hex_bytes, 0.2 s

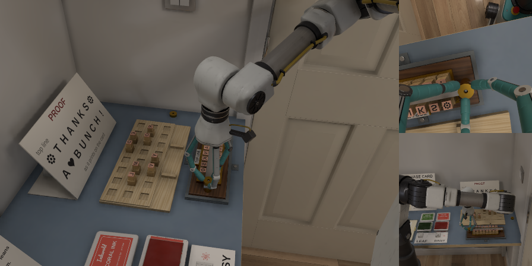R 53 633 577, 0 100 0, -76 0 -65, 20, tips 0 -16 199, 15 7 199, -14 8 199. Base. Camera 691, 3 64 77, 100 -5 0

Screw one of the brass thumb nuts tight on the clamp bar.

8027FB802802807D65F87800800800800800800800800800800800800
